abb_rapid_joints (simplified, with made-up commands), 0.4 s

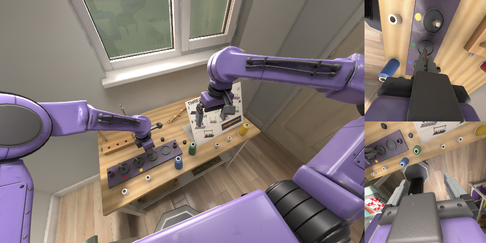R joints 157 56 44 122 -22 -105 84, 390 -230 344, 0 0 -100, 0 -100 0, 94. L joints 130 -8 27 96 -14 -44 160, 475 43 107, 0 0 -100, 97 25 0, 11. Torso joints 745. Base. Camera 124 -24 698, 62 -20 -76, -31 -95 0
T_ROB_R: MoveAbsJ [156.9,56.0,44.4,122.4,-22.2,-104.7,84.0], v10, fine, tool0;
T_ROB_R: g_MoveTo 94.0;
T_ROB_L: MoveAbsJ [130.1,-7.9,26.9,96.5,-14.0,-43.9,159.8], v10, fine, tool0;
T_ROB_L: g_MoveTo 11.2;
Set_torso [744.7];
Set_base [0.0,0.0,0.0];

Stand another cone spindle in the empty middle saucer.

T_ROB_L: MoveAbsJ [127.9,-9.3,25.7,95.8,-15.0,-40.9,159.2], v50, fine, tool0;
T_ROB_L: g_MoveTo 0.1;
